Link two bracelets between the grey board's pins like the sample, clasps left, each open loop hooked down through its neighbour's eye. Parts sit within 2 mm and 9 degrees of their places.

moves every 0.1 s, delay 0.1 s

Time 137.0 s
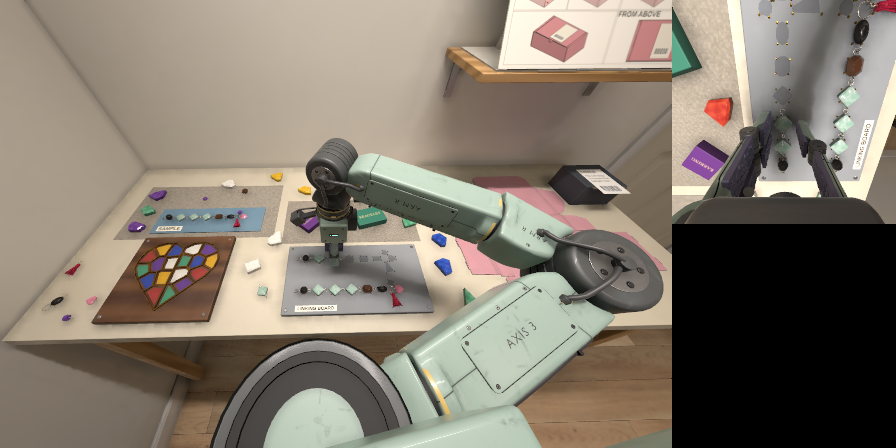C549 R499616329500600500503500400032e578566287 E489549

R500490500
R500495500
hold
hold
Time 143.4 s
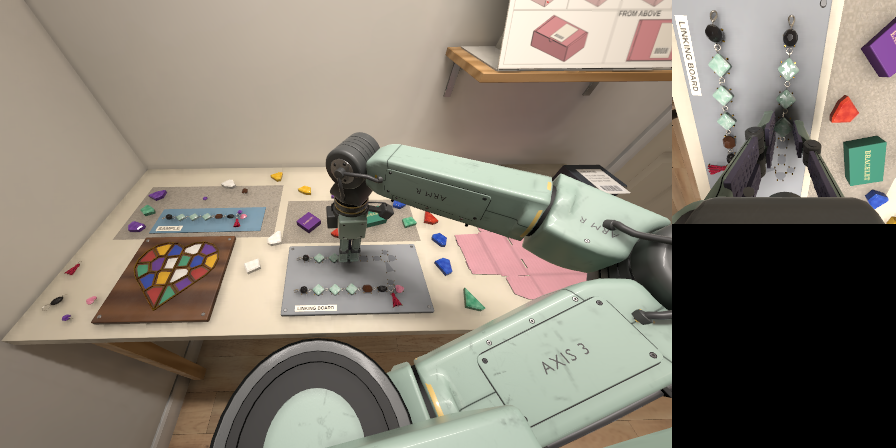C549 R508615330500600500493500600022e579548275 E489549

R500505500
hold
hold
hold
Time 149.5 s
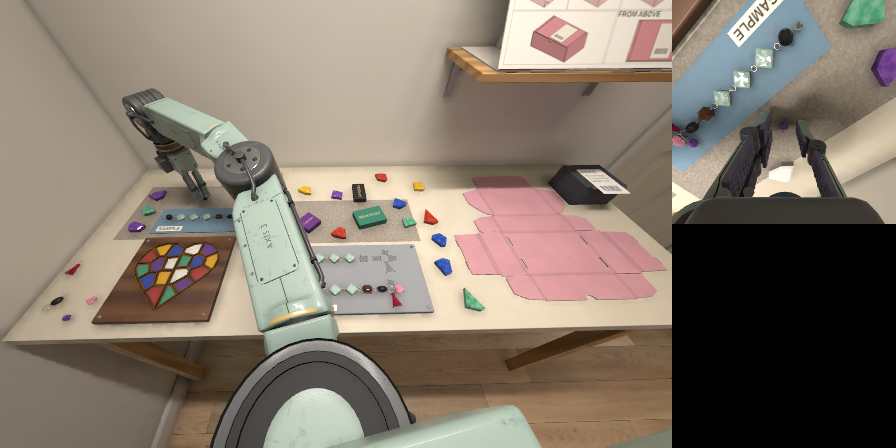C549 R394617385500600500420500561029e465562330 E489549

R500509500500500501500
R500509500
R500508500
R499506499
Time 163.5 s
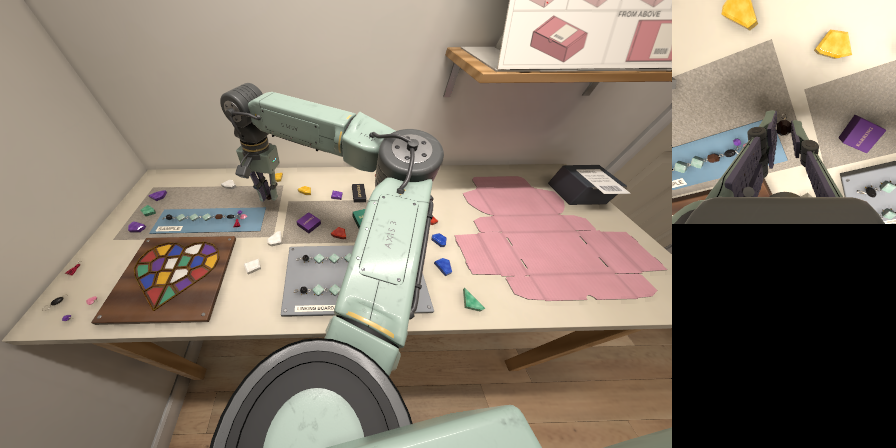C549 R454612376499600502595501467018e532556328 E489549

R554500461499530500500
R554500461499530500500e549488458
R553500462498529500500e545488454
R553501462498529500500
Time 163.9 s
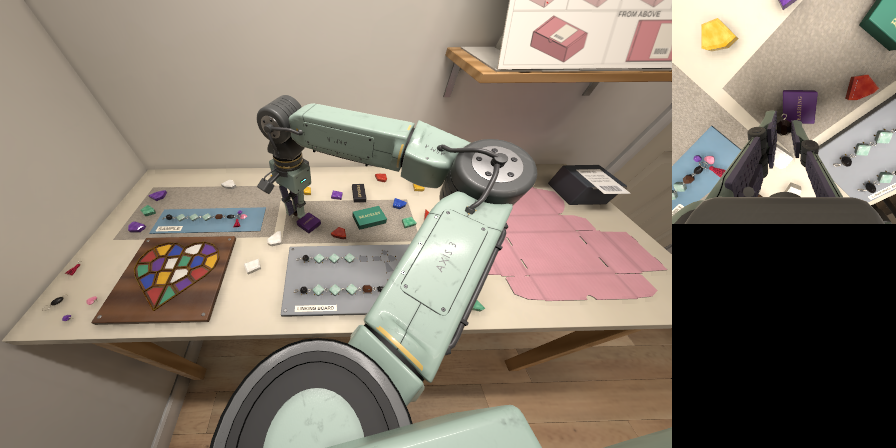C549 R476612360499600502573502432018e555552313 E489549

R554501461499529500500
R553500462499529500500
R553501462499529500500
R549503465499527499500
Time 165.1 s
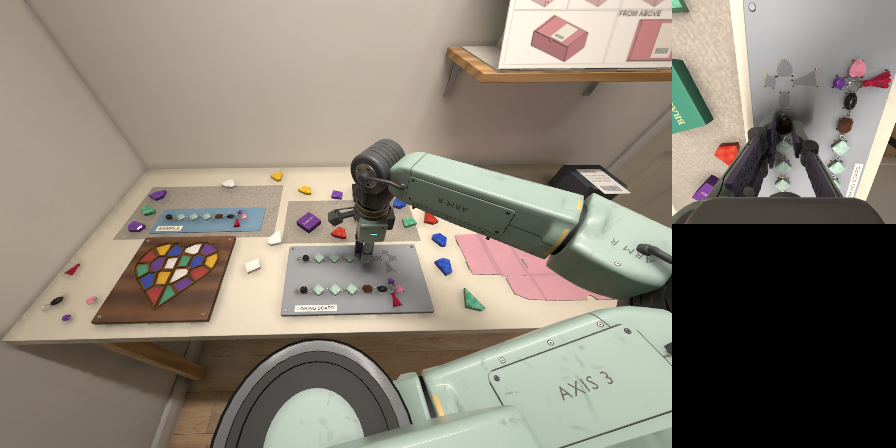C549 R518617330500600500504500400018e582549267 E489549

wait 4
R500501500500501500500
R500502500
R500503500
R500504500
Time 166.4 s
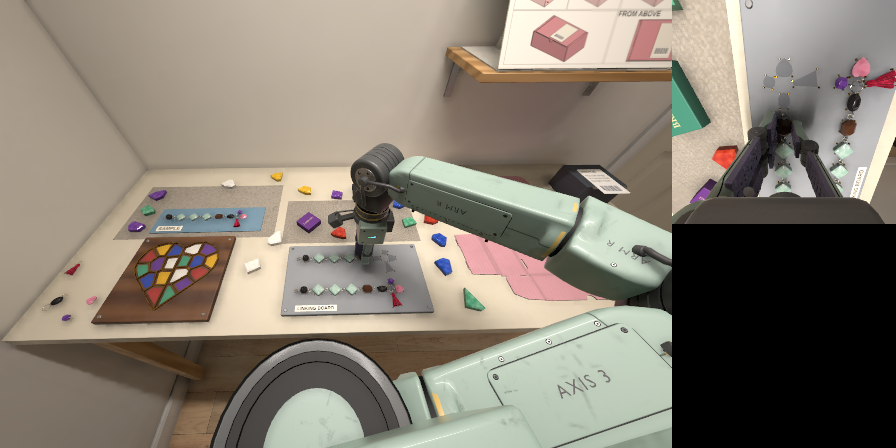C549 R518619330500600500504500400018e582550267 E489549

R500501500500500500506
hold
hold
hold
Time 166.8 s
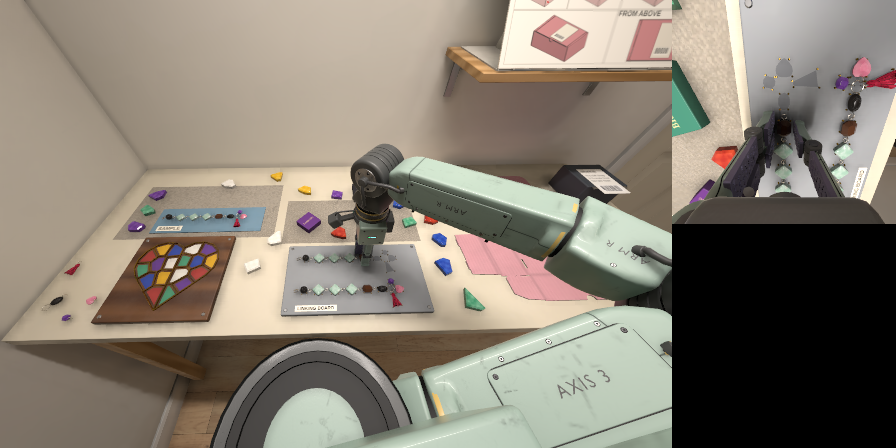C549 R518619330500600500504500400024e582550267 E489549

hold
R500497500
R500493500
R499489500500501500500
R497486500500502500500
R488487498500505500500
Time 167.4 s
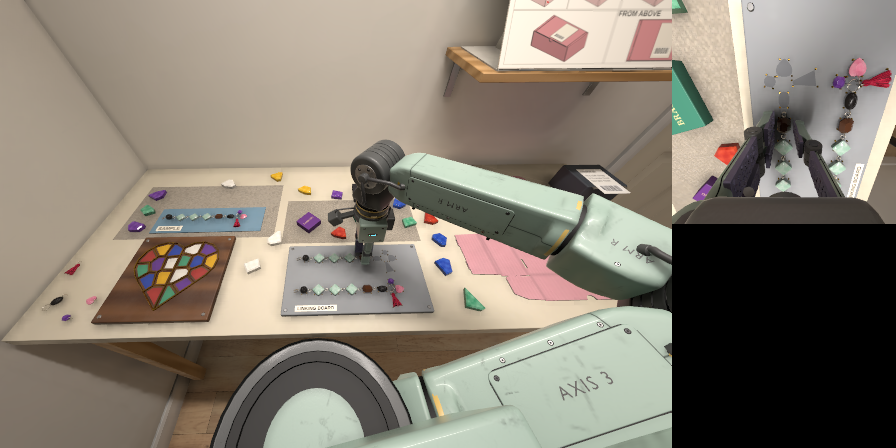C549 R518616330500600500503500400024e582549267 E489549

R476489496500509500500e496498515
R460493494500514500500e493501529
R449497493500519501500e486497539
R442500491500522500500e481497548
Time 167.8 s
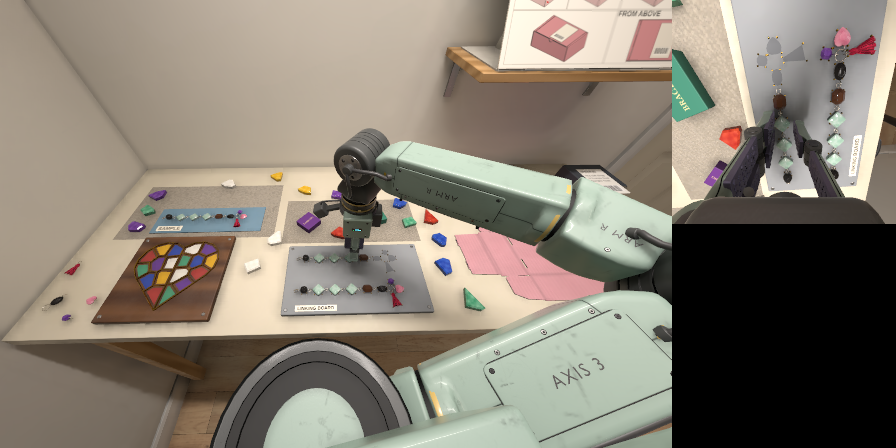C549 R508612329500600500491500400024e579547273 E489549

R439500490500523500500e476504555
R437500490500524501500e469503557
R438500491500524501500e463502556
R437500491500524501500e456499554
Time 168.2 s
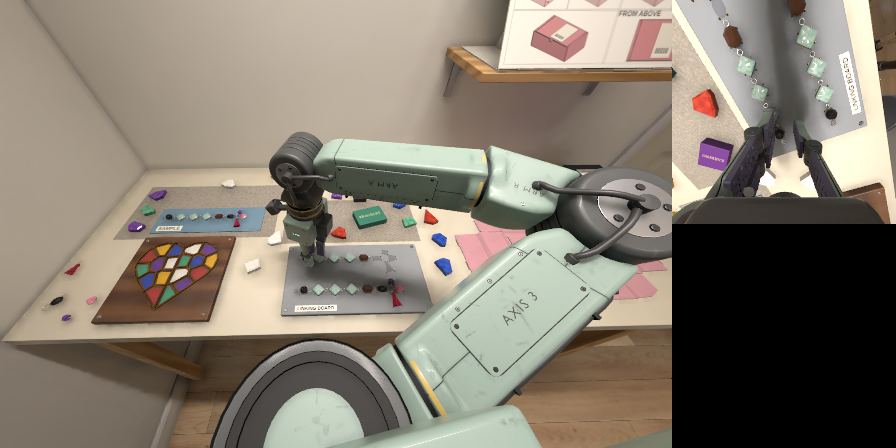C549 R484612325500600500460500408024e569547294 E489549

R438500491500524501500e451502551
R438500490500524501500e446502547
R437500490500524501500e441505544
R439500491500523501500e440505537
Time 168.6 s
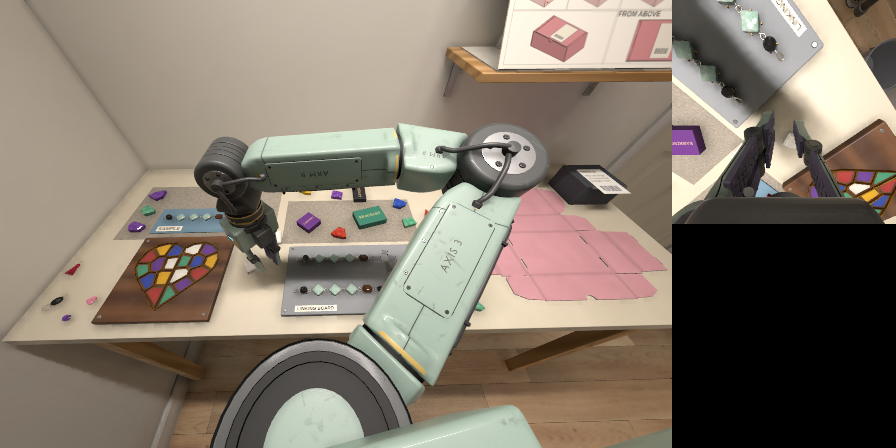C549 R458612320500600500431500427024e548547316 E489549

R437500491500524501500e437499530
R439500491500524501500e437503524
R438500490501524501500e436506520
R438500491500524501500e436502513
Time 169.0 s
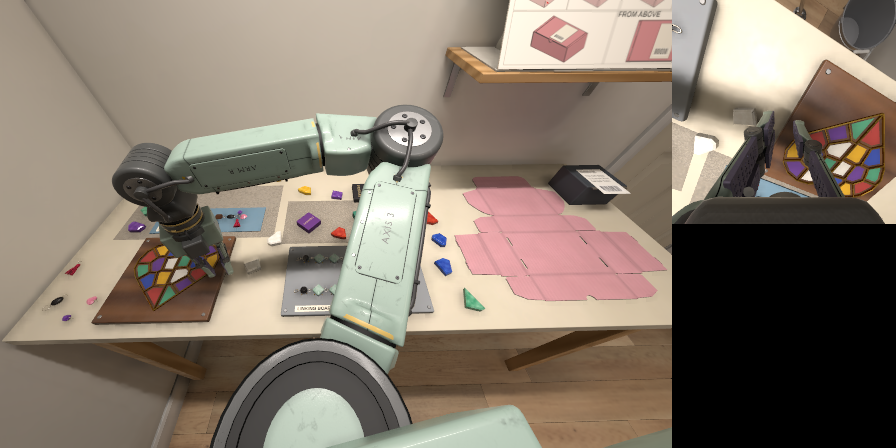C549 R432612316500600500411500454024e521547329 E489549

R438500491500524501500
R438500491501524501500
R439500491501523501500
R437499491500524501500
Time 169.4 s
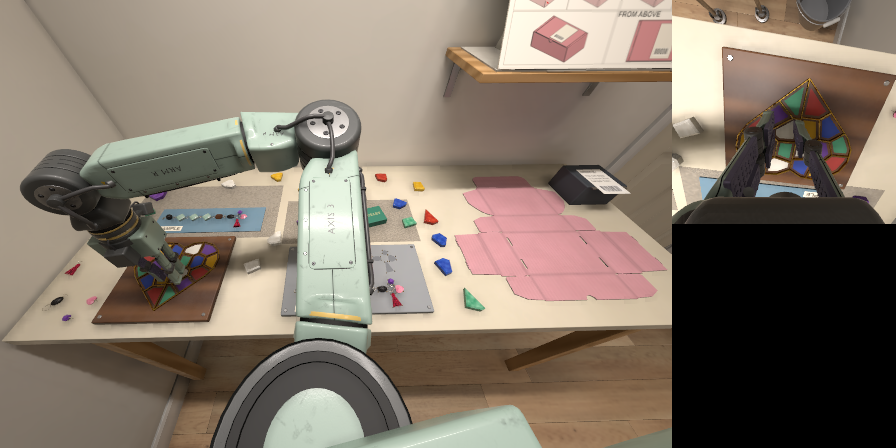C549 R406612312501600500401501486024e494546332 E489549

R439499492500523501500
R438499492501524501500
R438500492501524501500
R437500492501524501500
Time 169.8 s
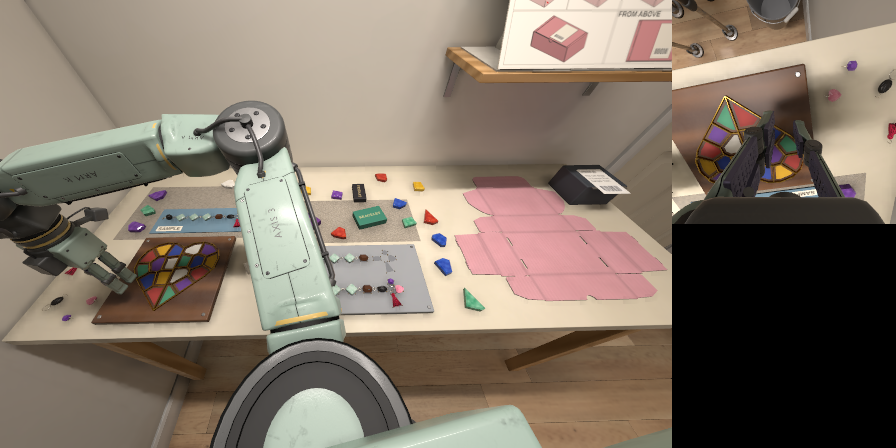C549 R381612307501600500402501520024e468546326 E489549

R438501492501523501500
R443503492501521502500
R451506494500519502500
R467509498500514501500
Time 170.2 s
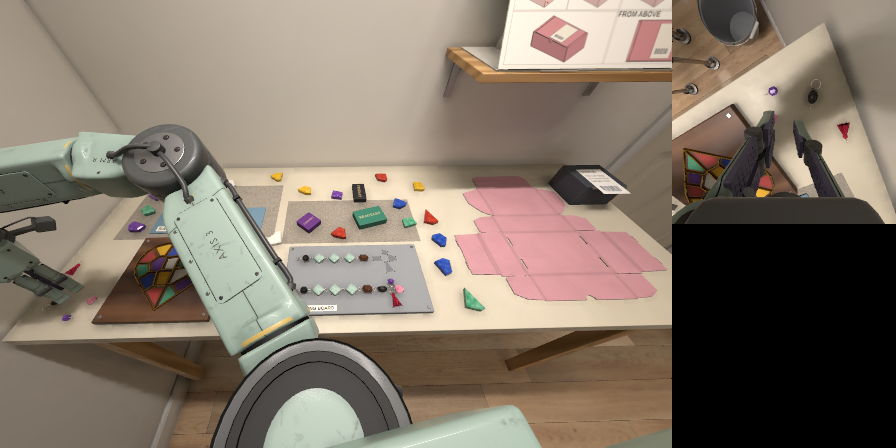C549 R356612303501600500413501550024e445549314 E489549

R478510499501509501500
R490510501501504501500
R497506502
R500504502
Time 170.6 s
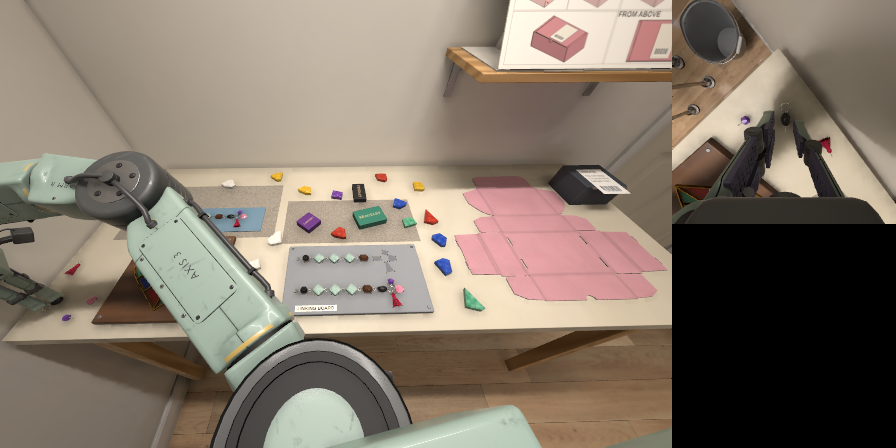C549 R345616301500600500421500562024e435554307 E489549

hold
hold
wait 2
R500502500500499500500
R500504500
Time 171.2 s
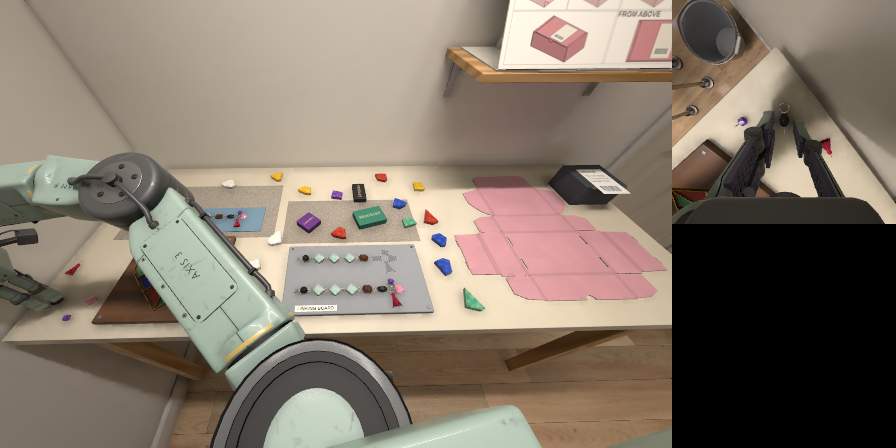C549 R345617302500600500421500562024e435554308 E489549

R500507500500499500500
R500509500500499500500
R500510500500499500500
R500509500
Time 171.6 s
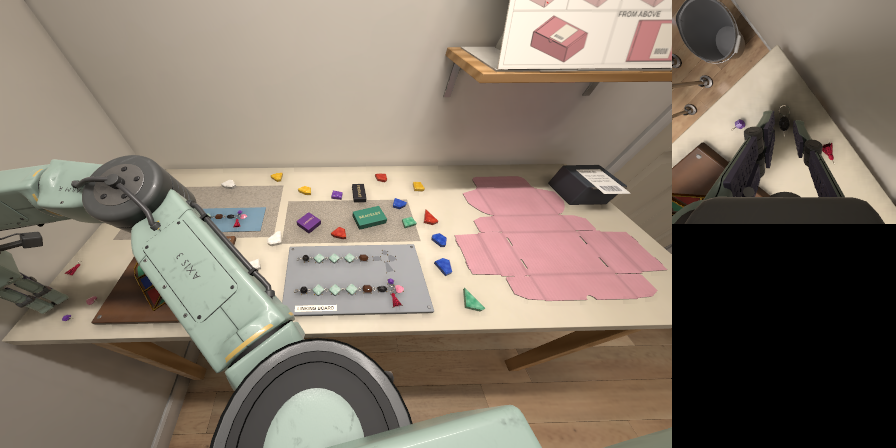C549 R345620301500600500420500560024e435555308 E489549

R500506501
hold
R500501500
hold
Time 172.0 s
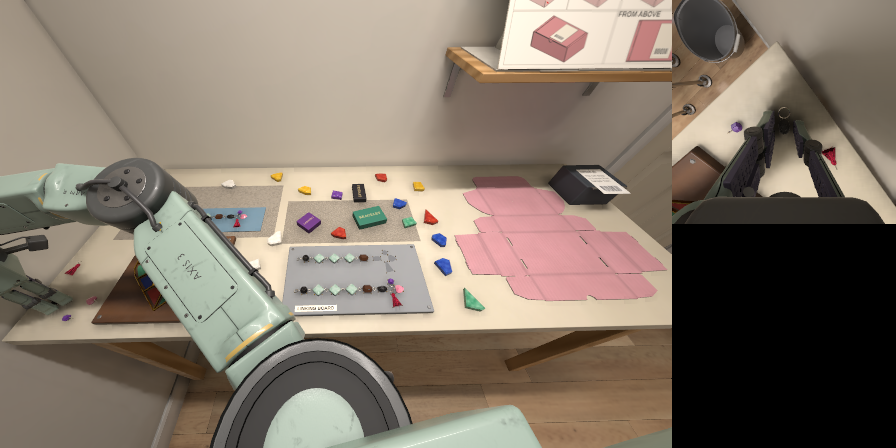C549 R345622302500600500420500560024e435556309 E489549

R500500500
hold
R500500500500500500486
hold
hold
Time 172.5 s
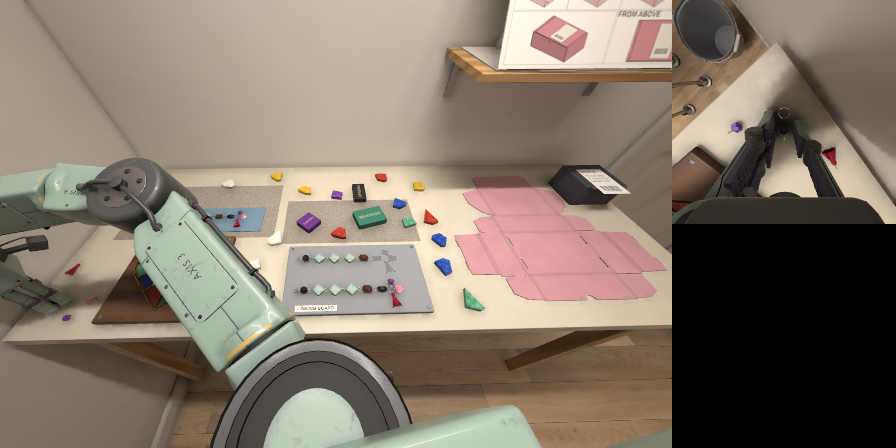C549 R345622301500600500420500560020e435556309 E489549

hold
R500499500
R500496500
R500491500
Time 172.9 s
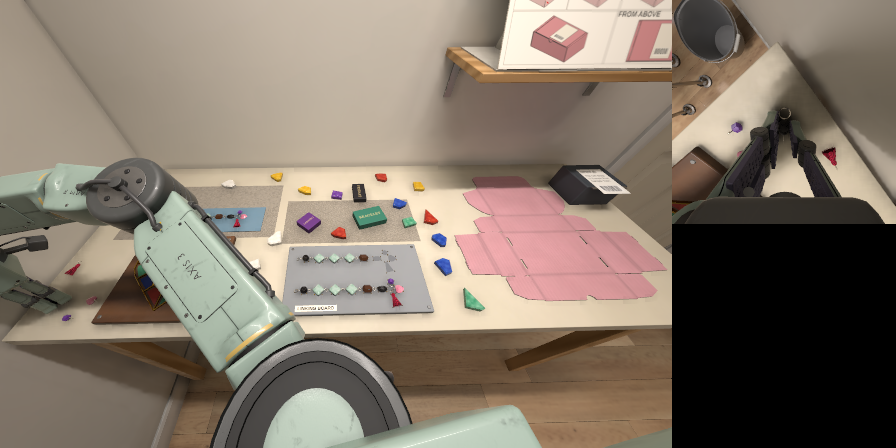C549 R345622301500600500420500560014e435556309 E489549

R501485500500499500500
R504481501500498500500
R513480504500495500500
R525483506500492500500
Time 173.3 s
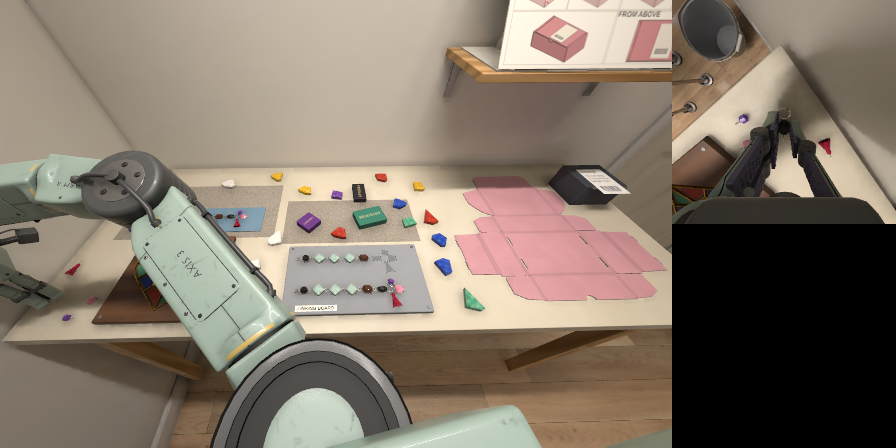C549 R346616302500600500419500559014e436554308 E489549

R540489510500486500500
R553495513499481499500e549491532
R560499514499478499500e556494532
R564500514499477499500e560495529
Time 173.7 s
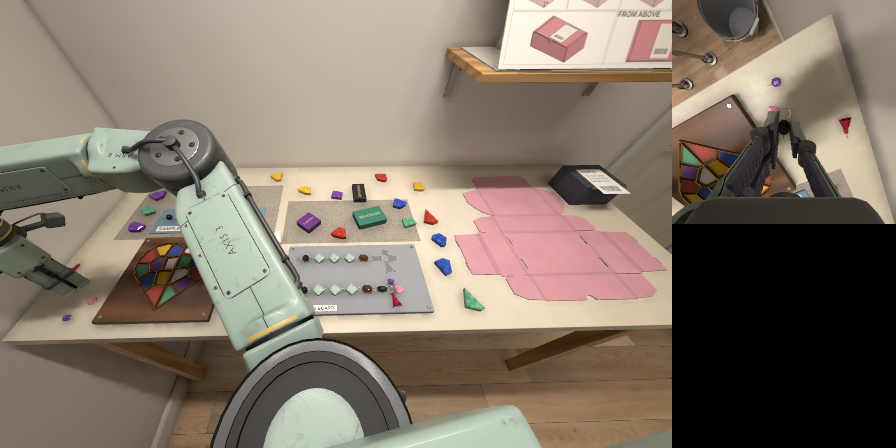C549 R364612306499600500408499540014e451548318 E489549

R565500513500477499500
R566500513500476499500
R566501513499476498500
R566501513499476498500
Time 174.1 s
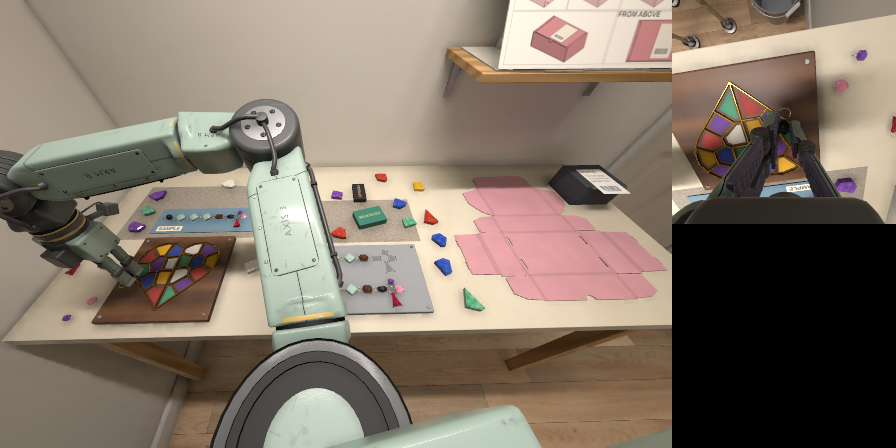C549 R390612312499600501400499508014e476546329 E489549

R567501512499476499500
R566500511500476499500
R567500511500476499500e567510497
R565501510500477499500e566514493
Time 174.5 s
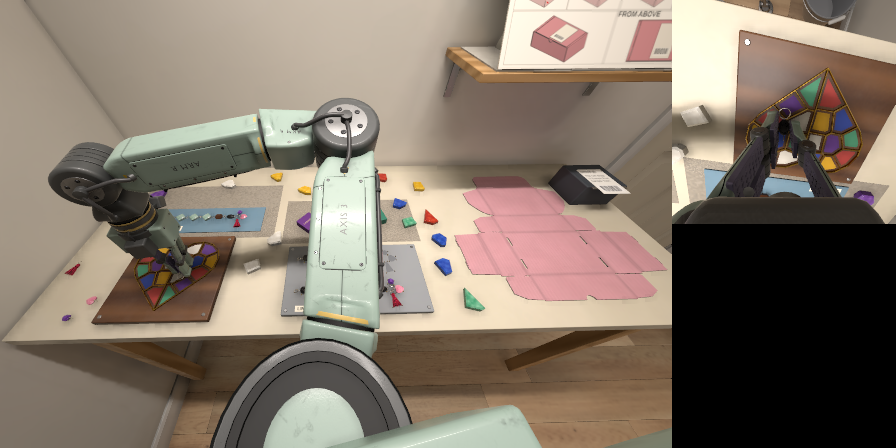C549 R418612317499600501403499474014e504546332 E489549

R565501510499477499500
R566500510499476499500
R567500509500476499500
R566501508500477499500
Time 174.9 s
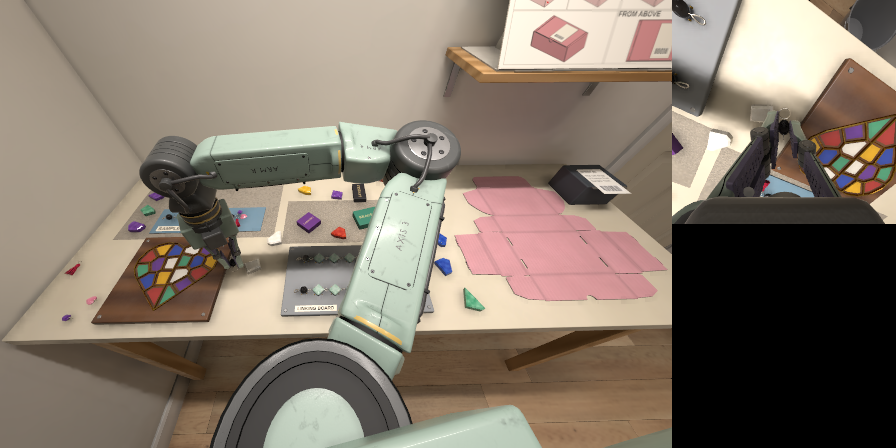C549 R444612322499600500417499444014e532552327 E489549

R567501508500476499500
R566500508499476499500e558524460
R567500508500476499500e552526456
R566500507500477499500e548515449
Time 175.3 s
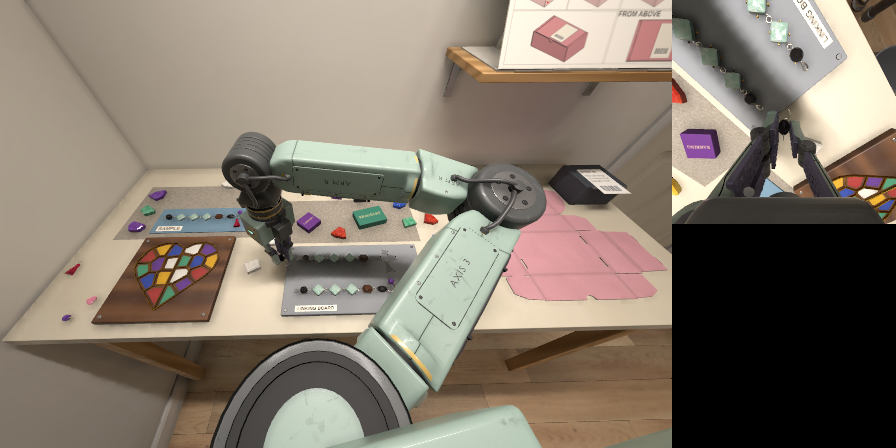C549 R472612325499600500441499419014e558560312 E489549

R565500507500477498500e542504445
R567500506500476499500e536496439
R566501506500477499500e530498440
R564501505500478499500e524506445
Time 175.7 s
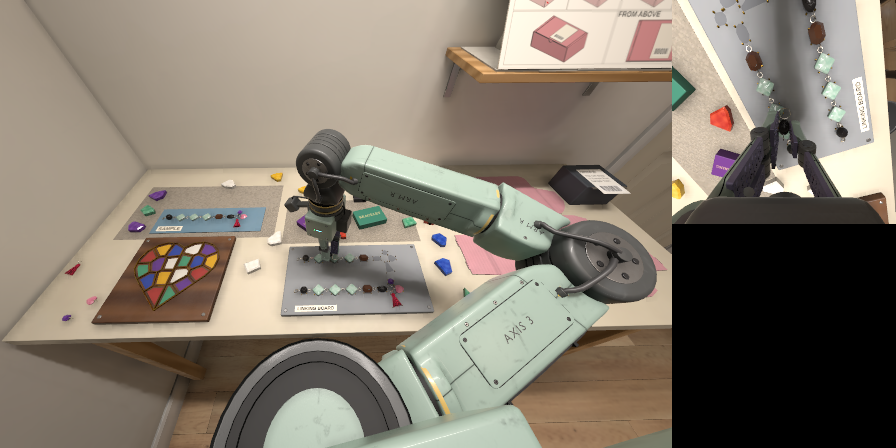C549 R499612328499600500470500405014e577564289 E489549

R560504505500479499500e517501450
R551507504500482499500e511498459
R536509503500487499500
R522510502500491500500
